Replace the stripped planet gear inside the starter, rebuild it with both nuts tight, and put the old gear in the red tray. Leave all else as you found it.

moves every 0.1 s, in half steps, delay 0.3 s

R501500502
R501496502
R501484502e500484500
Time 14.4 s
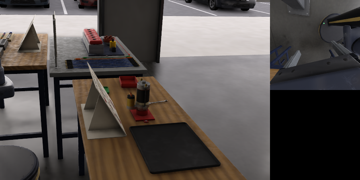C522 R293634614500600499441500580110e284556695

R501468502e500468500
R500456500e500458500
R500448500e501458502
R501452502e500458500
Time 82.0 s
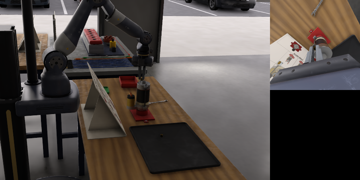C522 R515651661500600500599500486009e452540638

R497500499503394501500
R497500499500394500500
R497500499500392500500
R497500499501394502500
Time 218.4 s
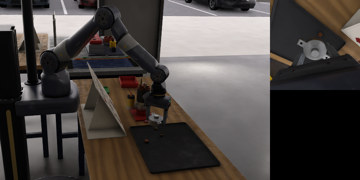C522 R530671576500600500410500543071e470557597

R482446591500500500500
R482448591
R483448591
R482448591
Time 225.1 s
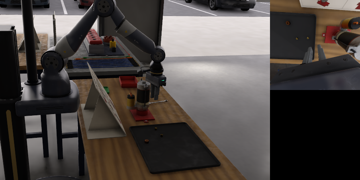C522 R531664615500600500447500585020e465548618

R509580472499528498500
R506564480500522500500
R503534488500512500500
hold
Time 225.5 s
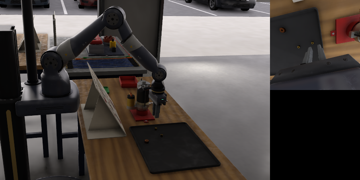C522 R533685608500600500469500595020e477561614

R498498501499500498500
hold
hold
hold
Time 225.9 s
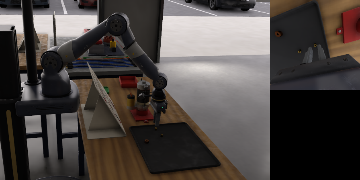C522 R534692605500600500477500597020e481568612

hold
hold
hold
R498498501
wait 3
R497518499
R497536499
R499536498
R500526500
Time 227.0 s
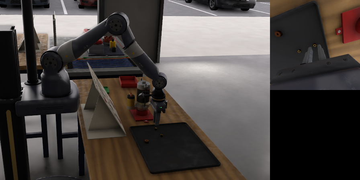C522 R534691606500600500477500597020e481567612

R498514501
hold
R497498499
R497498499500500500480
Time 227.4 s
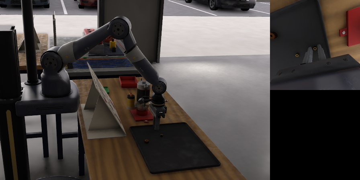C522 R534699606500600500477500597020e484572612

hold
hold
hold
hold
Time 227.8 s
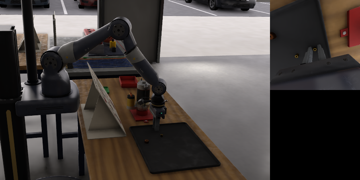C522 R534699606500600500477500597017e484573612

hold
R498468501500480500500
R497438503500458500500
R496422511500438500500
R493418518502422499500
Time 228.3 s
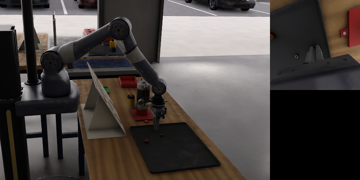C522 R534699606500600500477500597009e484573612

R488418527502416499500
R485420535500414500500
R484422542500414500500
R483424545500414500500
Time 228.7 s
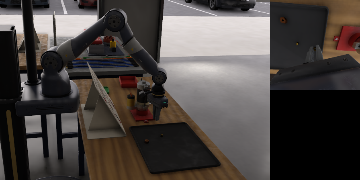C522 R533684608500600500437500578009e477562614

R482428548500414500500
R482426548501412502500
R481428546501414502500
R481430550502414499500
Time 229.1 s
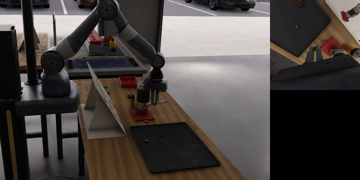C522 R530667617500600500403501524009e468551619

R478442558502414499500
R475454566500414500500
R472474576500414500500
R471490578501414502500
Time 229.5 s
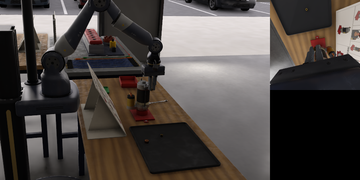C522 R527651628500600500409500459009e458543624

R470496581501414502500
R470496581503414501500
R474496573502424499500
R477496561502436499500
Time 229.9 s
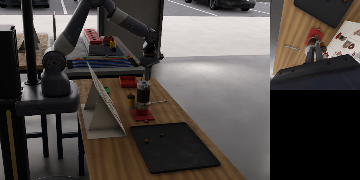C522 R522645642500600499445500416009e452539630

R485498535502462499500
hold
hold
hold
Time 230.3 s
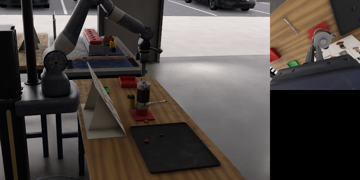C522 R516644660500600499509499400009e449539637

hold
hold
hold
hold
R500498496
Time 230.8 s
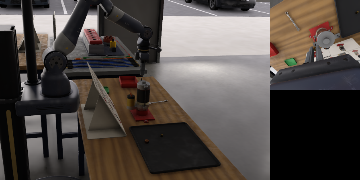C522 R515644662500600500514500401009e449538637

hold
R499500498
hold
R497502499
R497504499
R499508498
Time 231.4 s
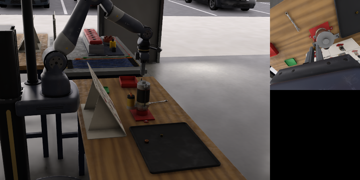C522 R515644661500600500514500401009e449538637

R499510498
R499510498
R497508499500498500500
R497508499
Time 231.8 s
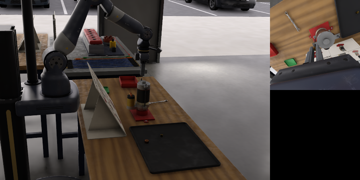C522 R515646661500600500514500401009e450539637

R499510498500500500500
R499510498
R499508498
R500508500
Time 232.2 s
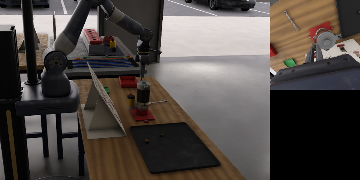C522 R515647661500600500515500401009e451539638

R500508500
R499506498
hold
hold
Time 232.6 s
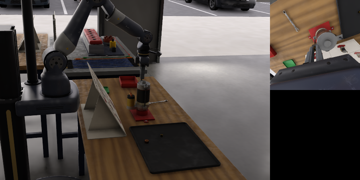C522 R515650661500600500515500401009e452540638

R499500498500544500500
R499502498500590500500
R499502498498604501500
R500500500498606501500
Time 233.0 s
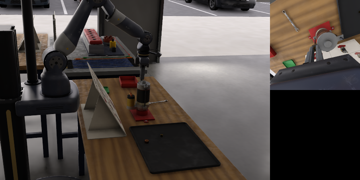C522 R515651661500600500515500401009e452541638

R500500500500608500500
R500500500499606498500
R500500500499606498500
R501500502500606500500
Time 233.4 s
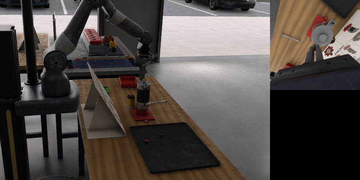C522 R515651661499600500445500417009e452541638

R501500502500606500500
R501500502500606500500
R501500502500608500500
R503500501500608500500
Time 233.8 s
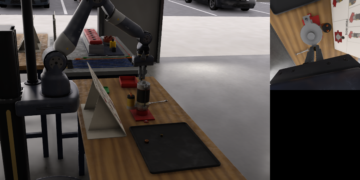C522 R515651661500600500402500482009e452541638

R503500503500606500500
R503500501499608498500
R504500500499608498500
R504500500499606498500
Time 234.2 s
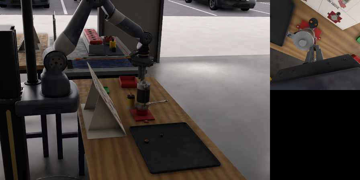C522 R514651661500600500419500558009e452541638

R504500500499606498500
R504500500499608498500
R504500500499606498500
R504500498499606498500
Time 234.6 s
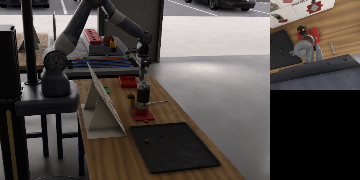C522 R514651661499600500486500599009e452541638

R504500498499606498500
R503500497499608498500
R503500497499608498500
R503500497497606499500
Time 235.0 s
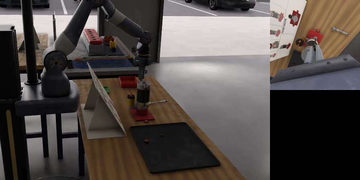C522 R514651661499600500561500579009e452541638

R503500497497606499500
R500500496497600499500
R500500496500562500500
R500500496500522500500
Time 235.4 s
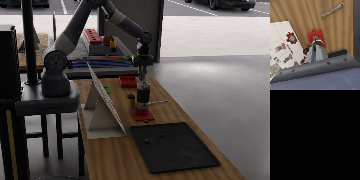C522 R515651662500600500599500510009e452541638

hold
hold
R499498498500500500500
hold
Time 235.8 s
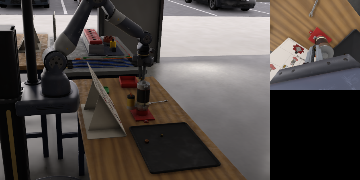C522 R515651662500600500593500463009e452541638

hold
hold
R499498498500500500510
R499498498500500500508
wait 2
R499500498500482500500
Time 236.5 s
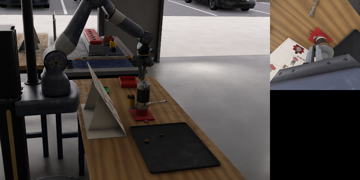C522 R515651662500600500593500462009e452541638

R498500496500440500500
R498500496500408500500
R499500498500396500500
R499500498502394499500
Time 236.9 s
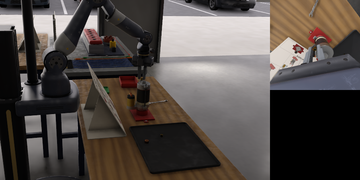C522 R515651661500600500595500468017e452541638

R499500498502392499500
R497498499500394500500
R497498499500394500500
R499498498502394499500
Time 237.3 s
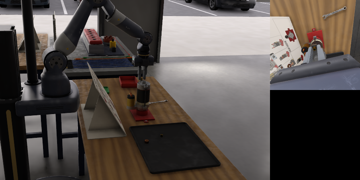C522 R515651661500600500591500541017e452541638

R499500498502394499500
R499500498500392500500
R497500499500394500500
R497498499501394502500
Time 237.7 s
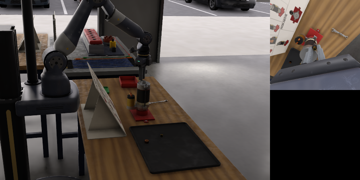C522 R515651661500600500535500594017e452541638

R499498498500396500500
R499498498502394499500
R497498499502394499500
R499500498500392500500
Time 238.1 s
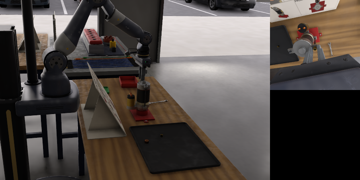C522 R515651661500600500456500590017e452541638

R499500498500394500500
R500498500500396500500
R499498498500394500500
R497500499502394499500
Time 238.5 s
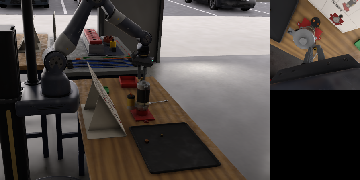C522 R515651661500600500405500530017e452541638

R497500499502392499500
R499498498500394500500
R499498498500394500500
R499498498502392499500
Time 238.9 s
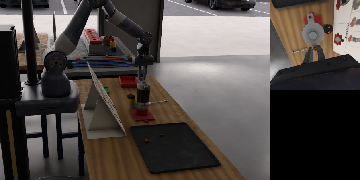C522 R515651661500600500412500452017e452541638

R499498498502394499500
R499498498500412500500
R497500499500450500500
hold
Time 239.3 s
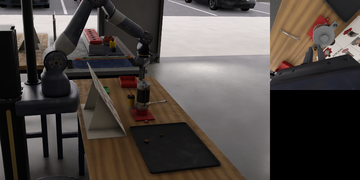C522 R515651661500600500474500403017e452541638

hold
R499498498500500500483
hold
hold
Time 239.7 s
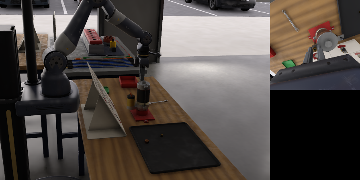C522 R515651661500600500515500401017e452541638

hold
R499498498500504500500
R499498498500538500500
R499498498500580500500
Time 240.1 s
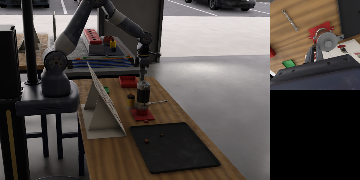C522 R515651661500600500515500401010e452541638

R499498498500600500500
R499498498500604500500
R500498500498606501500
R500498500498606501500
